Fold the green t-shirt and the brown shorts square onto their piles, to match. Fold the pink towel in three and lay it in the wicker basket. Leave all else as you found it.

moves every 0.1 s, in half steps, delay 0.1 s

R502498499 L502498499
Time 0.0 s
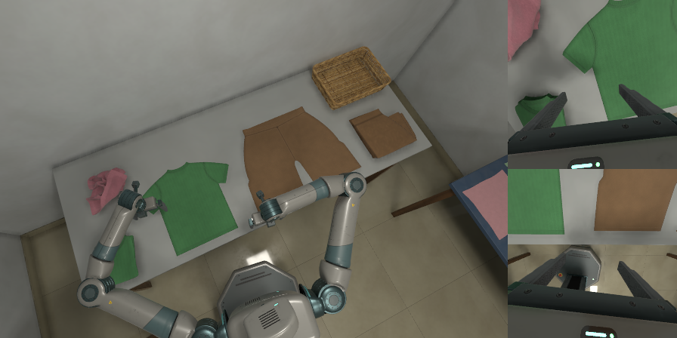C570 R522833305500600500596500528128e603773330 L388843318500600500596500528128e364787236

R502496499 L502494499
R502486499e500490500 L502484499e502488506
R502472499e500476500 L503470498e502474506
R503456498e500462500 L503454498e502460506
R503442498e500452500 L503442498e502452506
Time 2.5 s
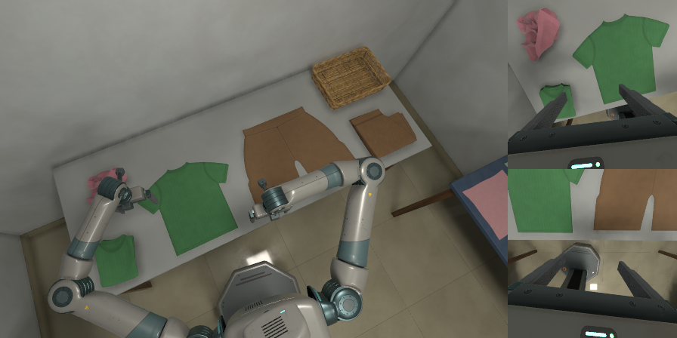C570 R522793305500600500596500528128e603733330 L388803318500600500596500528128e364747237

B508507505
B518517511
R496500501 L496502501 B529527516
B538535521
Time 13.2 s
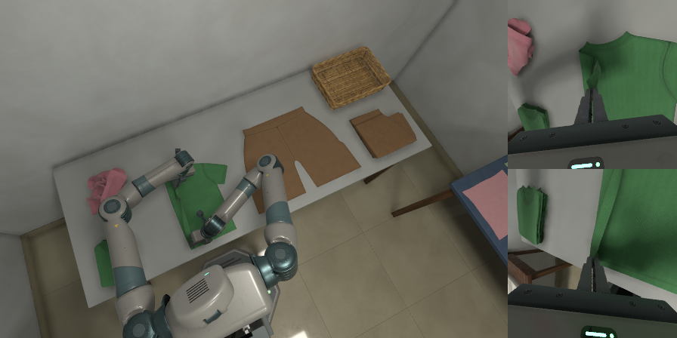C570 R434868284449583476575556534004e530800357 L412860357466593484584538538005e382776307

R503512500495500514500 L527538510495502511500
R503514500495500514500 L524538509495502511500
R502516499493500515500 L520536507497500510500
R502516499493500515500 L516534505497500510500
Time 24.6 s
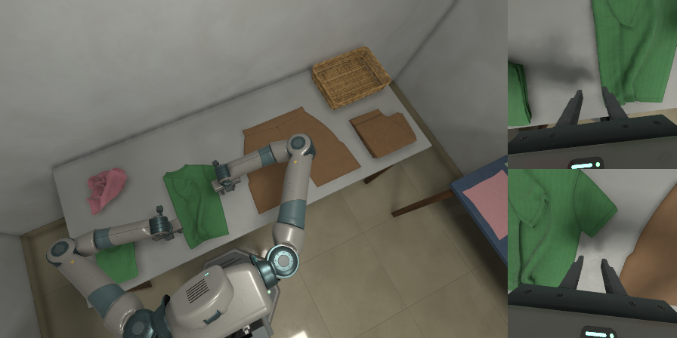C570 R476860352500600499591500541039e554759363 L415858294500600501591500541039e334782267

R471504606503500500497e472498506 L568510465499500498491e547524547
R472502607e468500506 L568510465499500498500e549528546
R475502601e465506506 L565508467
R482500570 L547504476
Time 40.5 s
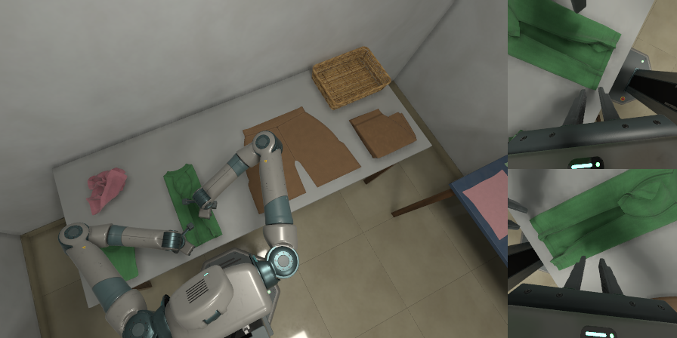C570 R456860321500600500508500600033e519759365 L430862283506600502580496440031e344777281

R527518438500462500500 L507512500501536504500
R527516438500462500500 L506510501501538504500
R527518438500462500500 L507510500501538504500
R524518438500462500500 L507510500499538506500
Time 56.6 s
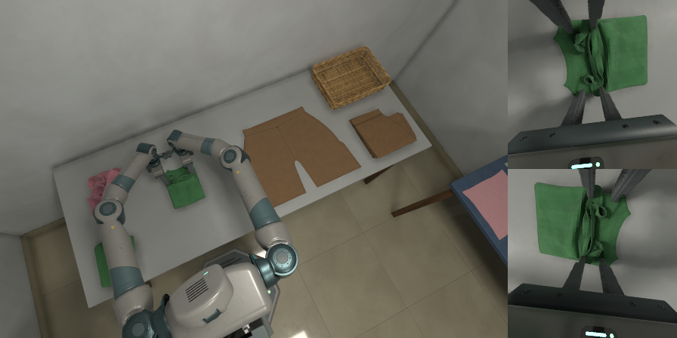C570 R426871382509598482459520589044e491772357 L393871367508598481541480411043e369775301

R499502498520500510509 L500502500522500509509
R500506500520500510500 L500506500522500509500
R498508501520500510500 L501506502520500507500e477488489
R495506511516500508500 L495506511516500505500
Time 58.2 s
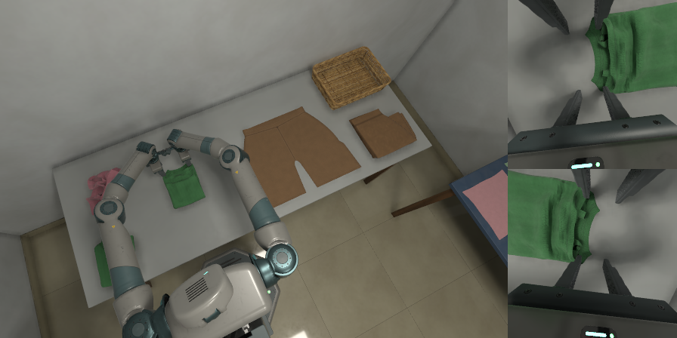C570 R419871397499600499458500591053e489771357 L387870382500600500542500409052e371774302

R506434488 L506434488e484456495
R505452489 L505452489
hold
hold
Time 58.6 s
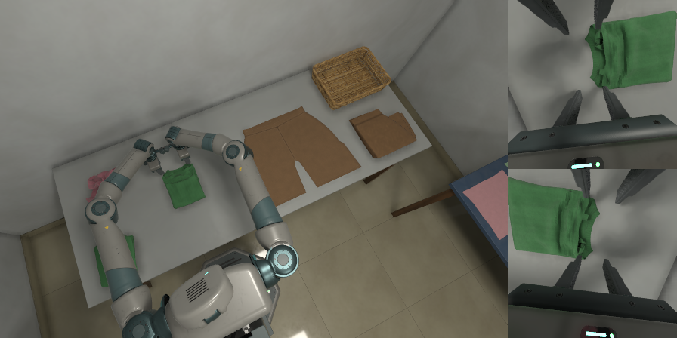C570 R420862395499600500458500591053e492765359 L387862380499600500542500409052e368767301

hold
hold
hold
R502496496
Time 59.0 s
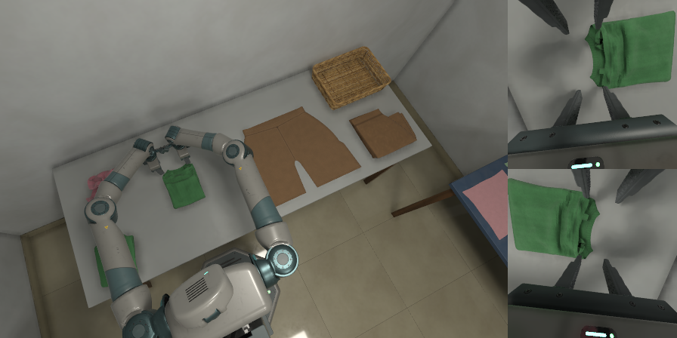C570 R420862396499600500458500591053e492765359 L387862381500600500542500409052e368767301

R502496496
hold
hold
R506496481500516500504 L486488478502500499497
R510494463500530500509e509486506 L469476458
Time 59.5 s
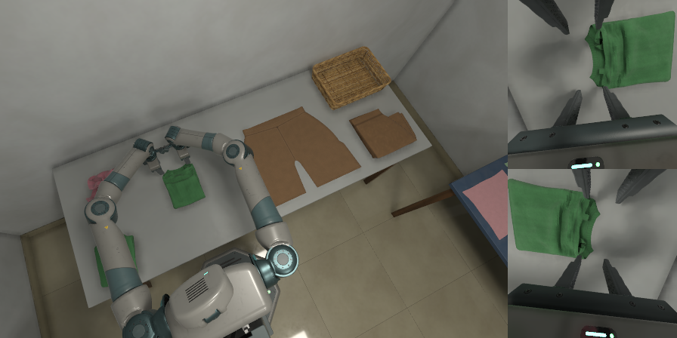C570 R420862395499600500459500591053e492765359 L387862380500600500542500409052e368767301

R513492451502540499500e515474507 L453466443502500499495
R511492445502542499505 L449464438499500498494
R513492446500544500500 L449464438
R515494447498544501504 L451468437499500498497
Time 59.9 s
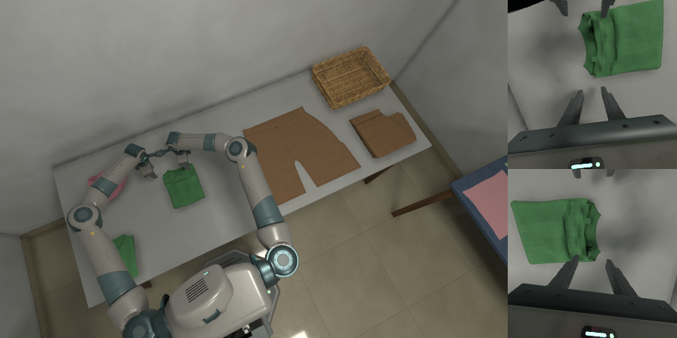C570 R422861388500600501480499598067e496760360 L379857372500600501542501409043e357762295

R515494449498544501500 L452466438
R514494448499544498505e508494504 L452468438e446474450
R513494446499546498500 L460474435
R513494446499544498505e502478499 L467482432
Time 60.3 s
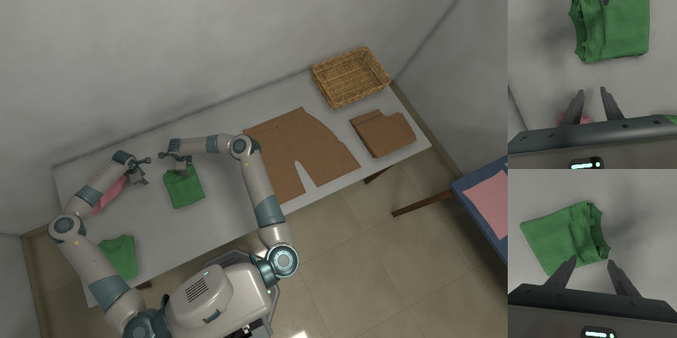C570 R424861378500600501510499600076e500756362 L370851360500600501541501409040e343756283

R514492448500544500500e502470499 L473488430
R512494449500544500504 L476490431
R506500454500544500500 L476490431
R497508465500544500504 L478492429
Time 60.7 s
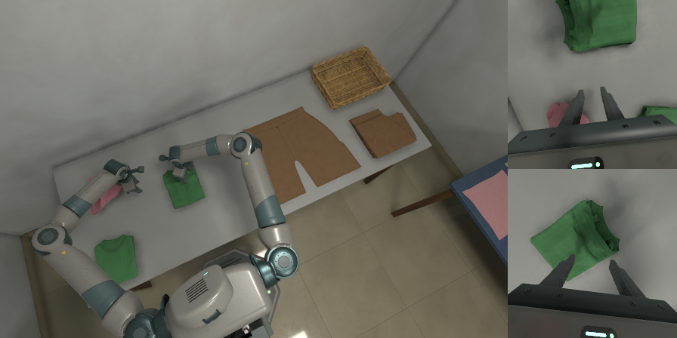C570 R425860371500600501532499595085e500752362 L366850350500600501542501409040e337754276

R490514470498544501500 L476492431
R487516472498544501505 L479492434
R487516472498544501500e474508492 L486492453e480492470
R487514472500544500504 L494494475
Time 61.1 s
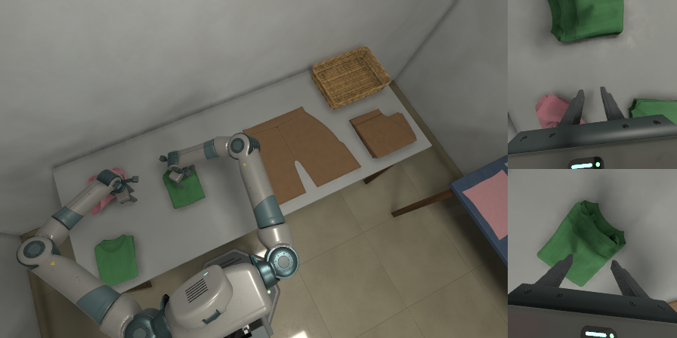C570 R424862366500600501556500583094e498752361 L362849339501600501542500409040e330752266

R487514472500544500500
R487516472500544500504
R487516472500544500500
R486516471500544500505
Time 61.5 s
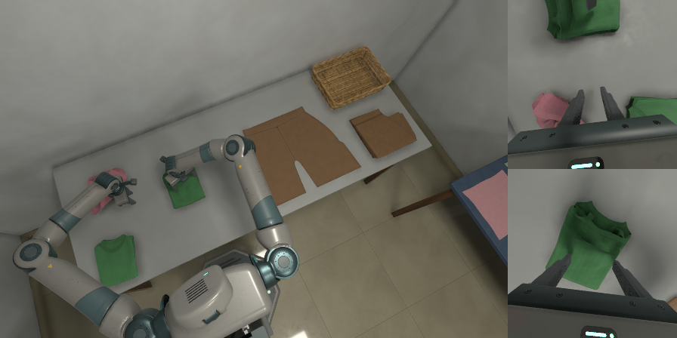C570 R421866361500600500578499563102e493753359 L361849337501600500541500409040e329751263

R485514473500544500500
R487516475500540500500e475508489 L503498498
R493522483500528500500e478512491
R497528490e486524495
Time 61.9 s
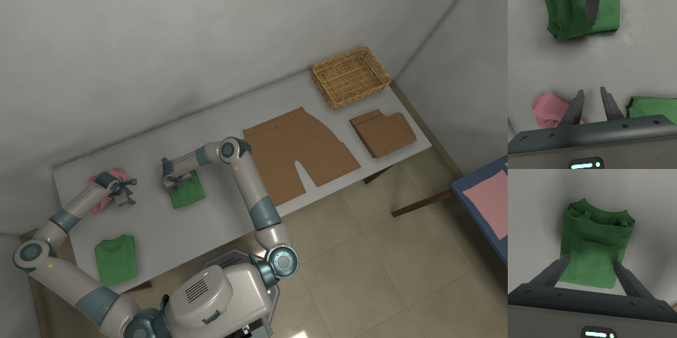C570 R418868357501600500589499545107e490754358 L361849337501600500541500409040e329751263

R500532497e493530498
R503534498e493530498
R503528498501500502500
R502516499
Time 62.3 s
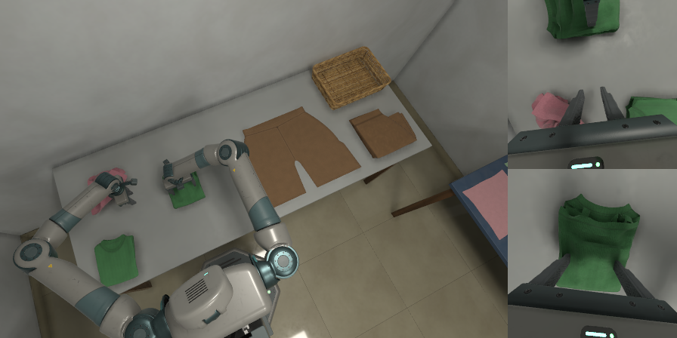C570 R418874356501600500591499541107e488757357 L361849337501600500541500409040e329751263

R502510499
R502508499e507530502
R502508499e506524501
Re506520501
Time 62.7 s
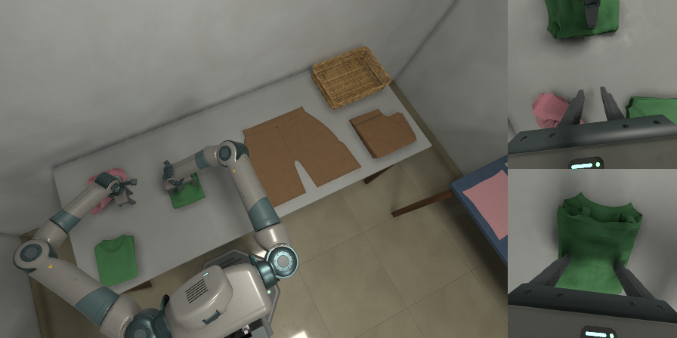C570 R418876356501600501591499541107e488760357 L361849337501600500542500409040e329751263

R503504500
hold
hold
hold
hold
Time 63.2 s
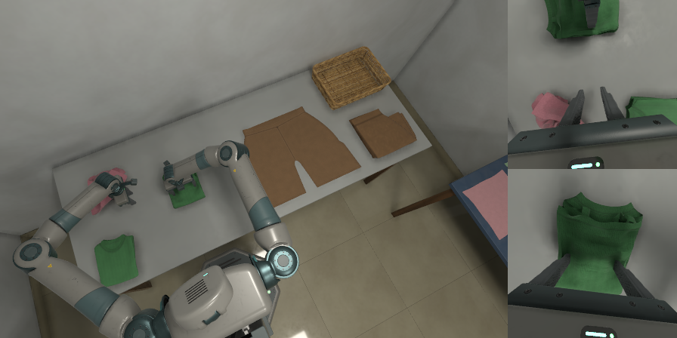C570 R418876356501600501591499541107e488760357 L361849337501600500541500409040e329751264

hold
L504496502
hold
hold
L503498500
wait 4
R505504496500486500500
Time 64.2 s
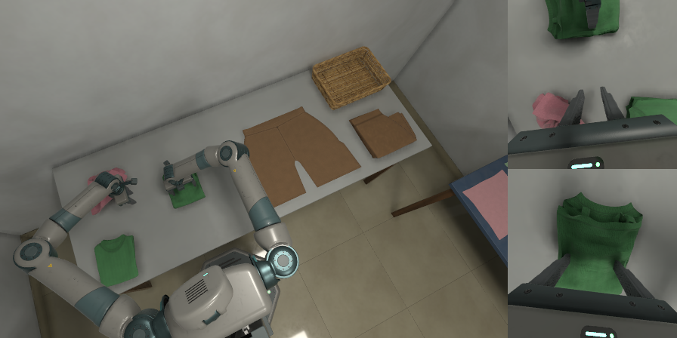C570 R418876356501600501591499541107e488760357 L361848337501600500542500409040e329751264

R504506495500474500500
R504506492500462500500
R506506491500458500500
R506504491500458500500
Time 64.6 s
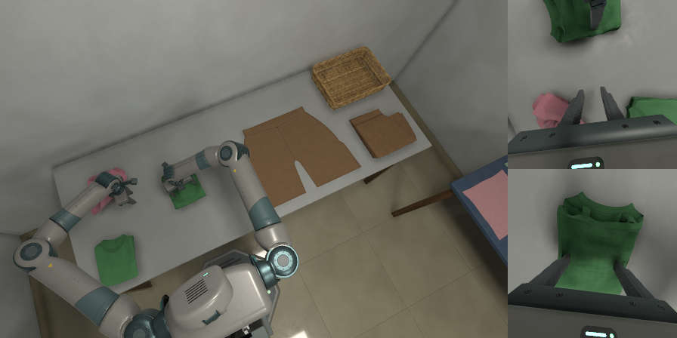C570 R418876355501600501584499554107e488761357 L361848337501600500541500409040e329751264

R506504491500458500500
R506506491500458500500
R506506491499456498500e496506498
R507506490497456500500
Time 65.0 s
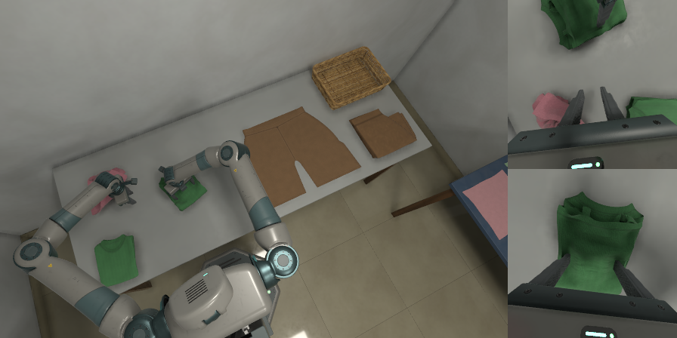C570 R418876354501600502569498572107e489761358 L361848337501600500541500409040e329751264

R506504491497456500500
R506504491498458501500
R506504491500458500500
R507506490500458500500
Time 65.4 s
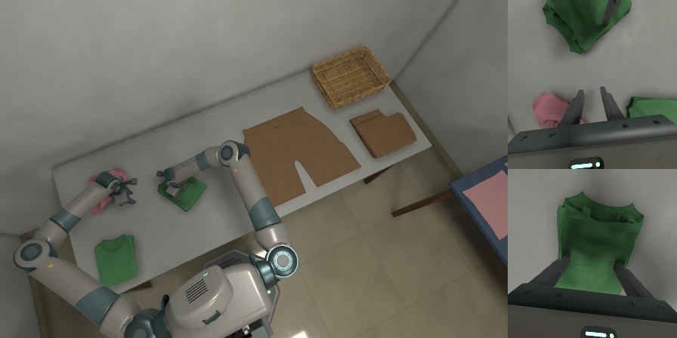C570 R418876353501600501549499587107e489761358 L361848337501600500541500409040e329751264

R507506490500456500500
R506504491500456500500e500508500
R506504491500460500500e496504498
R504504492499472498500
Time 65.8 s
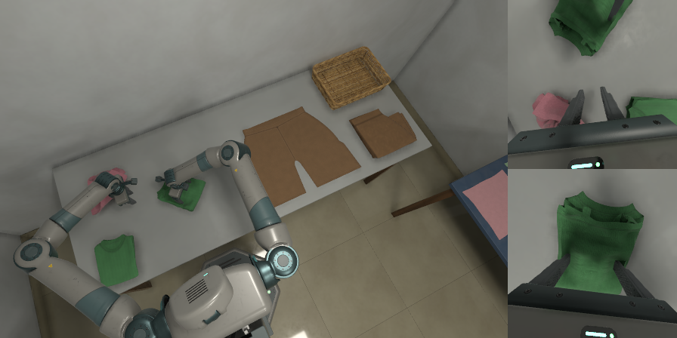C570 R419876352500600502524498597107e489761358 L361848337501600500541500409040e329751264

R504506495497484500500
R505506496
hold
hold
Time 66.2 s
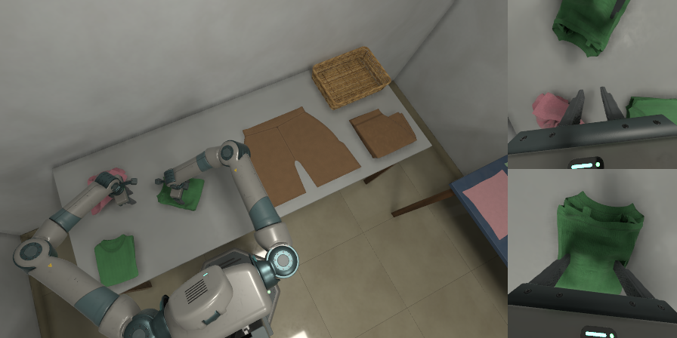C570 R419876351501600501517499598107e489761358 L361848337501600500542500409040e329750264

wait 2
R504504495500484500500
R504504492500470500500
R505504489500460500500
R505504489500456500500
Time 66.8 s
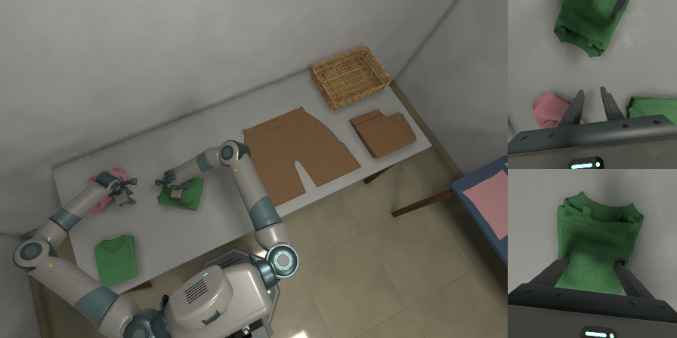C570 R419876351500600502508498600107e489761358 L361848337501600500541500409040e329750264

R505504489500456500500
R505504489497456500500e496506498
R505504489497456500500
R505504489499454498500
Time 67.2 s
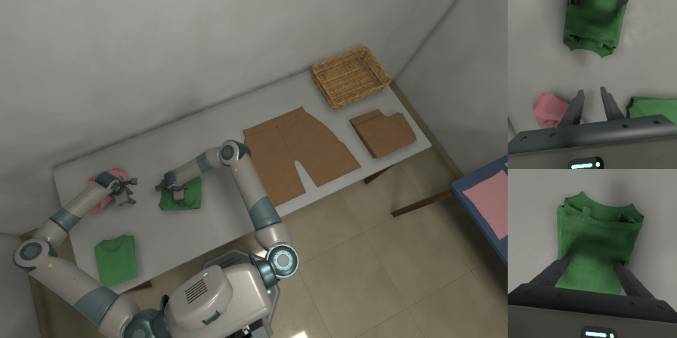C570 R419876349500600502483499598107e489760358 L361848337501600500541500409040e329750264

R505506489500454500500
R506504488500454500500
R507504490500456500500
R507504490499456498500
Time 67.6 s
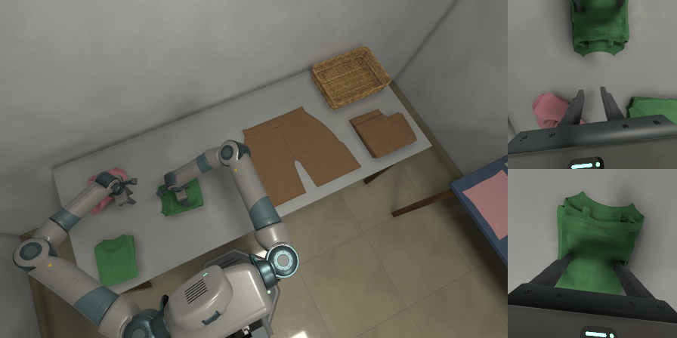C570 R419876348500600502458498591107e489760358 L361849337501600500542500409040e329750264

R505504489499456498500
R505504489497454500500e493506498
R505504489498454501500e497506500
R505504489500454500500e496504498
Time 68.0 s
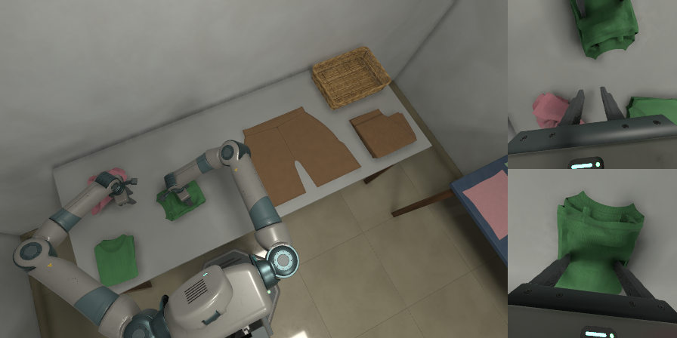C570 R419876347500600501436499577106e489760358 L361848337501600500541500409040e329750264

R506506488500456500500
R506504491499456498500
R507506490499456498500
R507504490499454498500
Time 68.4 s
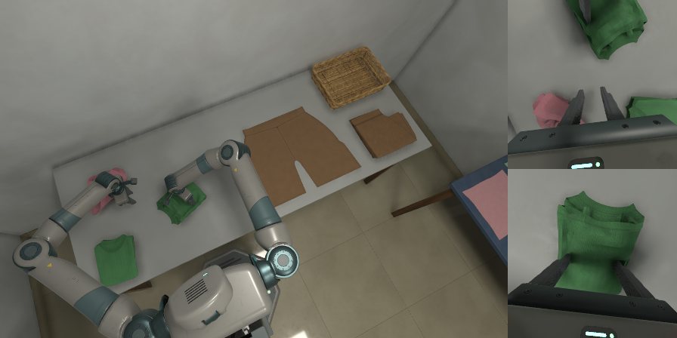C570 R419876345499600501419499559106e489760358 L361848337501600500541500409040e329750264

R506504488499454498500
R505504489499454498500
R505504489499456498500e496504498
R505504489500456500500e493504498
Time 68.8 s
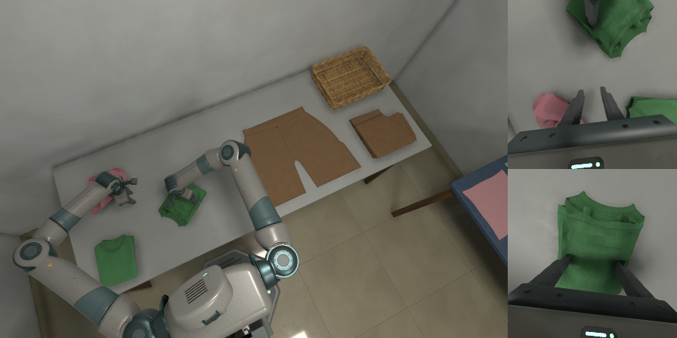C570 R420876344499600501407499536106e489760358 L361849337501600500541500409040e329750264

R506504488500456500500e493504498
R507506490499454498500e496504498
R507504490499454498500e496506498
R507504490499454498500
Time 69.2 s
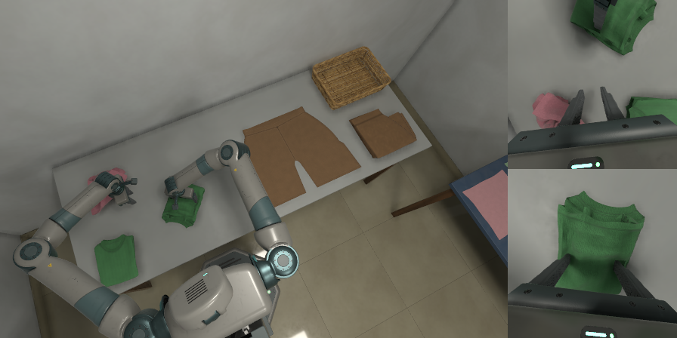C570 R420876342499600501401499511106e489759358 L361848337501600500541500409040e329750264

R506504488499456498500
R505506489499456498500
R505506489499456498500
R505504489500454500500
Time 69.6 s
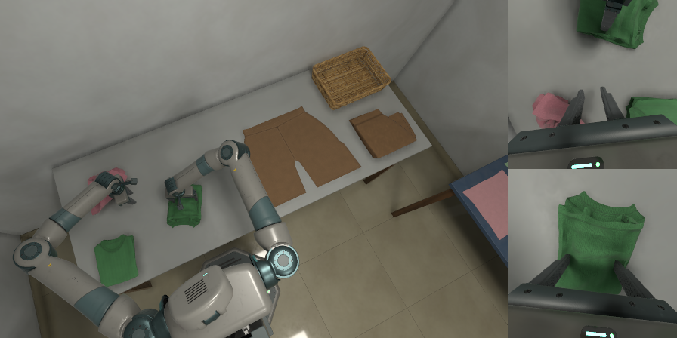C570 R420876341499600500401499489106e489760358 L361848337501600500542500409040e329750264

R506504488500454500500
R507502490502458499500
R507492492500470497500e493494498
R505478496500484497490e490482497
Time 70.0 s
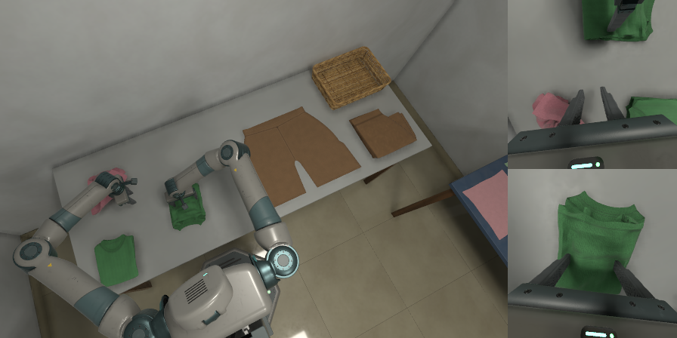C570 R420876340499600500408499462106e489759358 L361849337501600500541500409040e329750264

R506460501500502497490
R505444504500514497490
R508434507500522500490
R506436508500524500503
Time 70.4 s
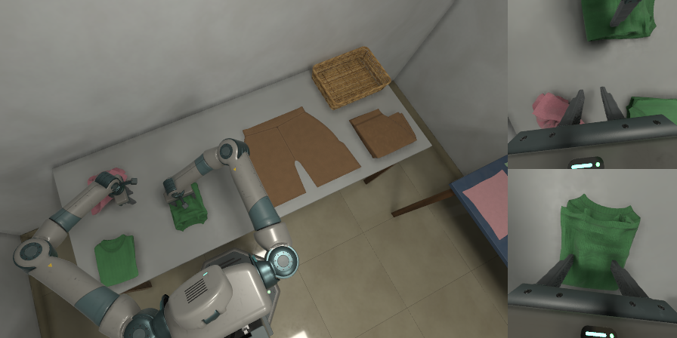C570 R420869340500600501407501462086e489753358 L361849337501600500541500409040e329751264

R506454505500518500500
hold
hold
hold
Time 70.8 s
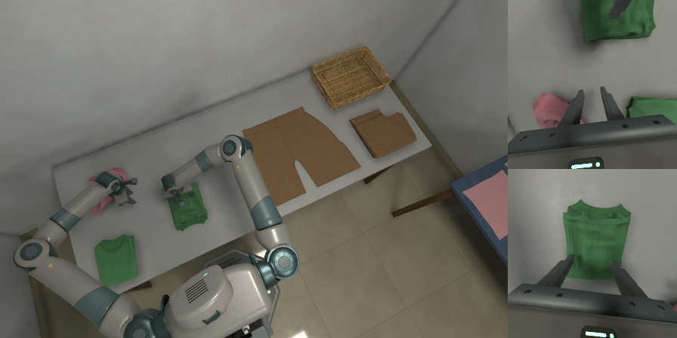C570 R421862341500600500404500472090e491750358 L361848337501600500541500409040e329751264

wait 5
R503500500
R504500502
hold
R503498500
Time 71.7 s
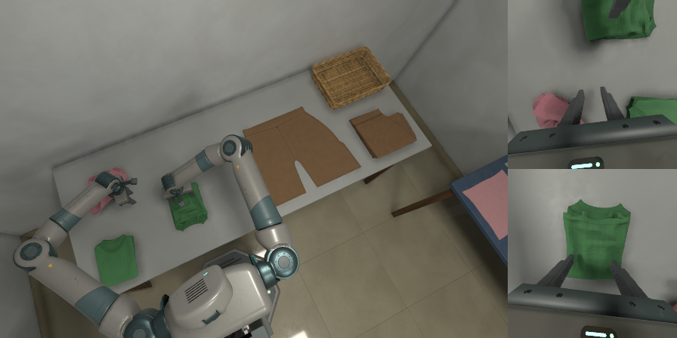C570 R421862341500600500404501471090e491750358 L361848337501600500541500409040e329751264

hold
hold
R510498510500518500493 L515502504
R518496521499534498484 L529508509500500500497
R525496531497546500500e524500509 L541512512
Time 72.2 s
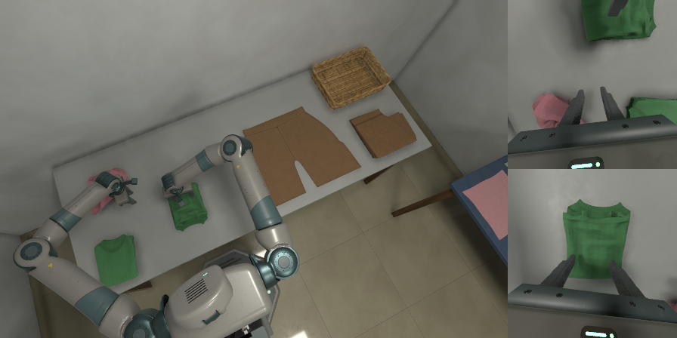C570 R422862343501600500402501479074e492750359 L363849338501600500541500409037e330751265

R526496533497548500493e527498510 L545512514
R528496531499550498500e523496508 L545512514
R527496530499550498491e526500508 L544512512500500503497
R525496531499550498500e526504508 L543512511
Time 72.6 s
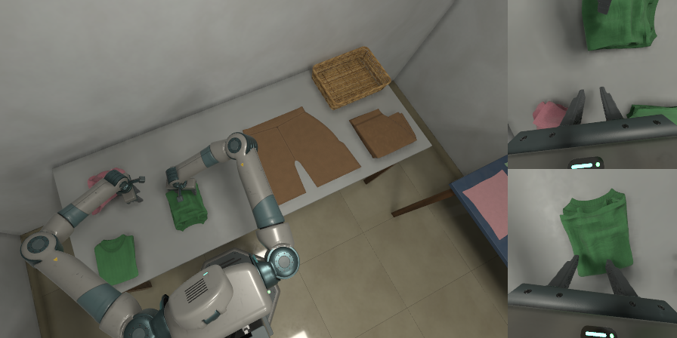C570 R426862348501600499400501505058e496749360 L369851340501600500541500409034e332752269

R525494531499548498493e526504508 L544512512
R525494531499548498500e525500507 L548516514
R525496531499548498497e525500507 L552520516499502498500
R516502525499548498500e512504503 L552522516496502498500
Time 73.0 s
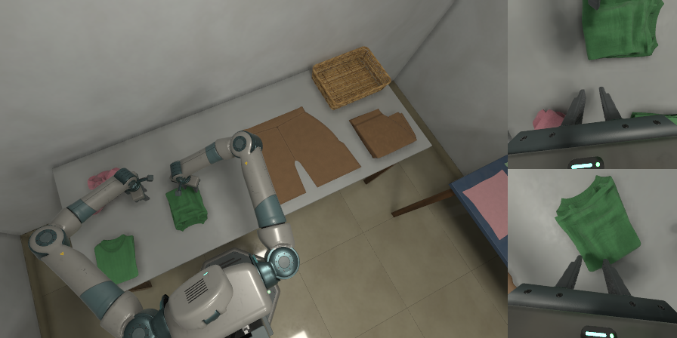C570 R430861354502600497407502536048e501748362 L378855343500600499541500409034e337754276

R509508518499546498497 L553522518496502498500
R502514513498544497500 L552524516496500498500
R501514512499542496500 L553524515496502498500
R501514512499540496500 L555524517496502498500
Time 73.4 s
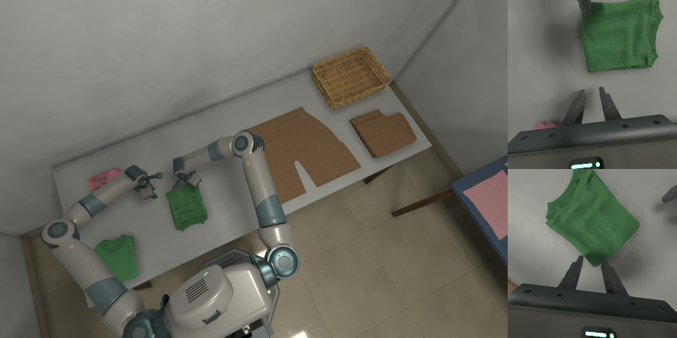C570 R431863357502600496420504560045e502750362 L386859346501600497540496409034e343758282

R500514510499540496495 L553522515e542520541
R501514512498542497500 L544524512496500498500
R499514513499542498497 L534524510
R499516513499542498500 L525528507496500498500
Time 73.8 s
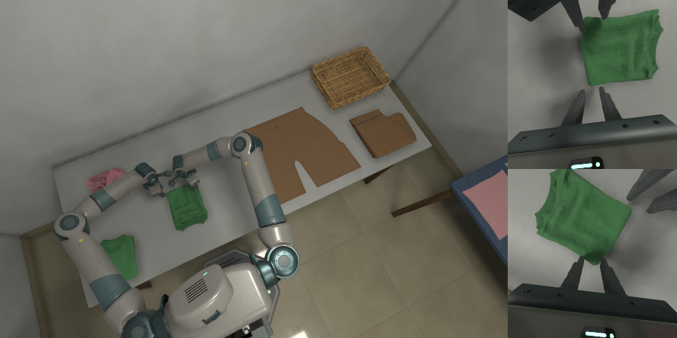C570 R431866359503600494435507575037e501751362 L394863349502600494540494408034e348760287

R498516511500542497500 L522528506
R500514510499542496500 L519526506499500498500
R500512510499540496500e486514498 L521526505499500498500
R500508507499528498500 L514518502
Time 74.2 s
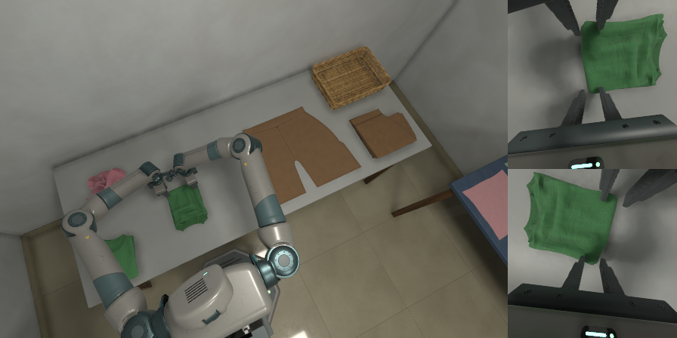C570 R431869362504600492458509590037e500755362 L398868350503600493540492409034e352765291

R500502503500514500497 L508508501
R500498500
L503498498500500500500
hold
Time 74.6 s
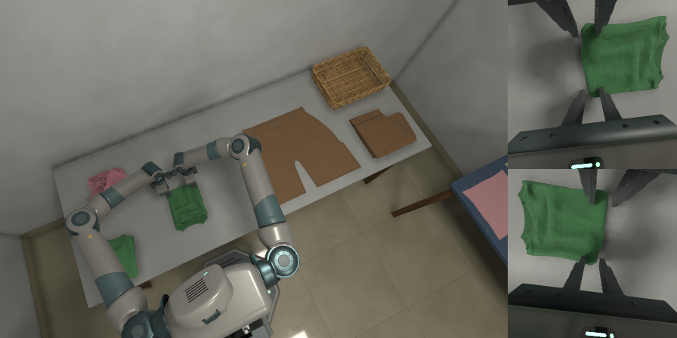C570 R430869362503600492464509593034e499755361 L399870350503600492540491409034e353766291

L500498497
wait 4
R500498497 L500498497
hold
hold
R499508496 L500508497
R498520494500502500500 L500520497
R495530494 L500530497
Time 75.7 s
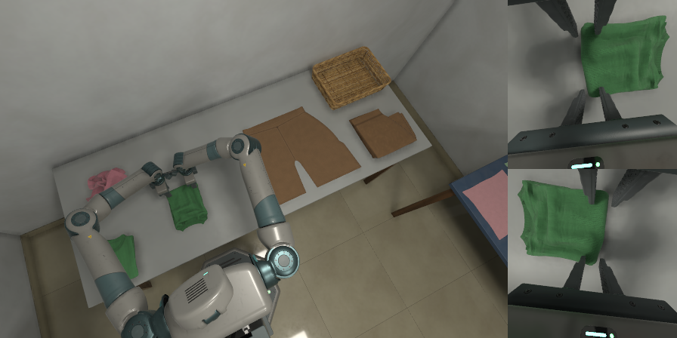C570 R430870362503600492464509593034e499756361 L398870350503600492540491409034e353767291

R496530495e488540497 L502530499
R498526497502502499500e498540497 L502524499e509516506
R500518497e502538499 L503518498e510512507
R500514497 L502512499e509508506
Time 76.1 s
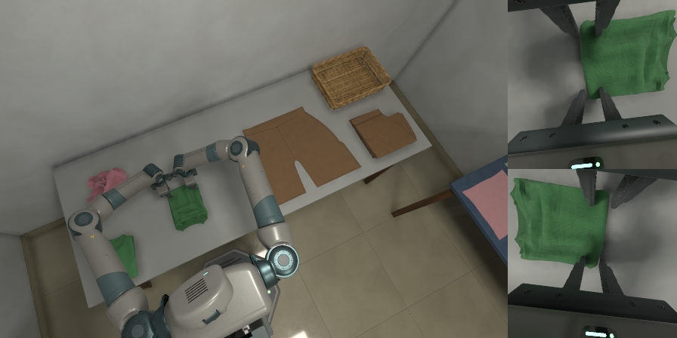C570 R429875361504600492465509593034e498761361 L398876350504600492540491409034e354770292

R502512496500500500496 L502512496500500500495e509512506
R502508496
R502506496500500500490 L502506496500500500495
R504504495500500500490 L501506494500500500492
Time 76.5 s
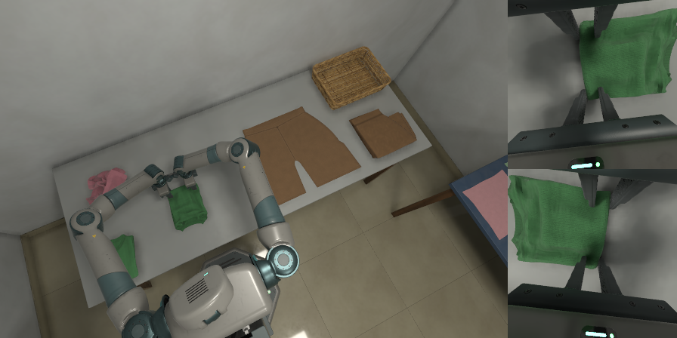C570 R430877361504600492465509593030e498763361 L399877350504600492540491409029e355770292

R504506495500500500497 L502506493500500500490
R504506492 L502506493
R504506492500500500490 L502506493500500500495
R506506491500500500491 L503506490
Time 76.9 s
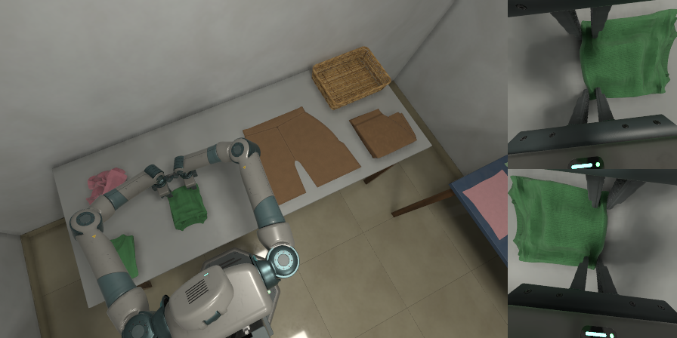C570 R430877361504600492465509593019e498763361 L399877349504600492540491409017e354770292

R504506492500500500494 L503506490500500500493
R506506491500500500494 L505506489500500500493
R506506488500500500495 L505506489
L505506489
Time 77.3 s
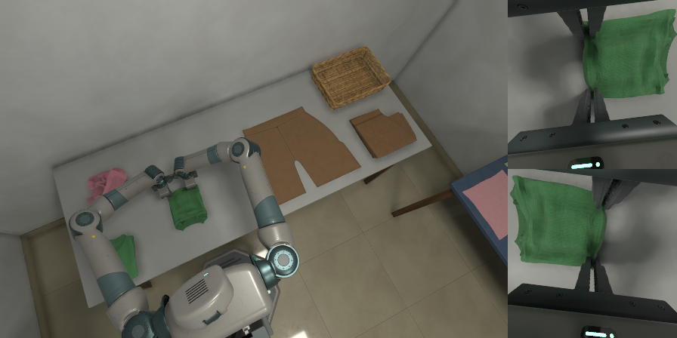C570 R430877360503600492465508593008e499762361 L399877349504600492540491409008e354770291

hold
hold
L501506494
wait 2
R504496495 L501496494501500502500
